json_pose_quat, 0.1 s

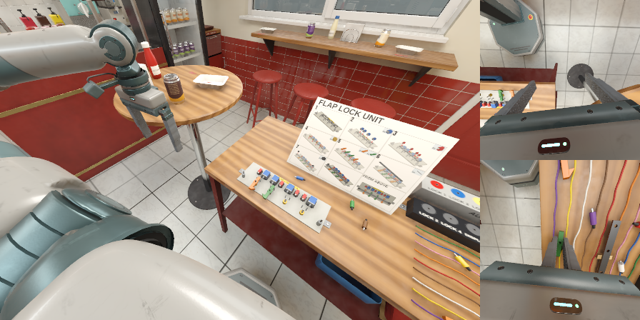R 319 -628 13, 0 0 -100, 97 -26 0, 15. L 348 448 231, 0 0 -100, 0 100 0, 128. Base. Camera 121 37 573, 59 32 -74, 48 -88 0
{"right": {"position": [0.319, -0.628, 0.013], "rotation": [0.000, -0.794, -0.607, -0.001], "gripper": 0.015}, "left": {"position": [0.348, 0.448, 0.231], "rotation": [0.001, 0.001, -1.000, 0.000], "gripper": 0.128}, "base": [0.000, 0.000, 0.000]}

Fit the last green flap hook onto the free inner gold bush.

{"right": {"position": [0.320, -0.626, 0.028], "rotation": [0.001, -0.796, -0.606, -0.001], "gripper": 0.000}}
